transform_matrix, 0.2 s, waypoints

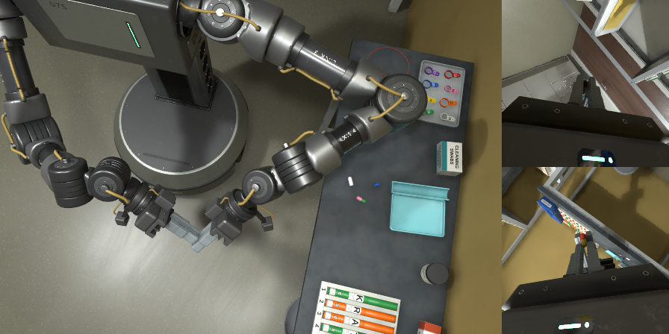R 493 283 117, 30 84 -44, -68 -14 -72, 9. L 507 299 101, 65 -54 -53, 69 13 71, 9. Camera 568 431 1085, -25 -6 -97, -23 97 0
right matrix: 0.672 -0.676 0.303 0.493 -0.518 -0.137 0.844 0.283 -0.529 -0.724 -0.442 0.117; gripper: 0.009
left matrix: 0.319 0.687 0.654 0.507 0.828 0.134 -0.544 0.299 -0.461 0.715 -0.526 0.101; gripper: 0.009

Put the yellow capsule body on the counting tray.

right matrix: 0.667 -0.676 0.312 0.497 -0.528 -0.136 0.838 0.283 -0.525 -0.724 -0.448 0.113; gripper: 0.007
left matrix: 0.334 0.685 0.648 0.504 0.819 0.130 -0.559 0.296 -0.467 0.717 -0.518 0.105; gripper: 0.007
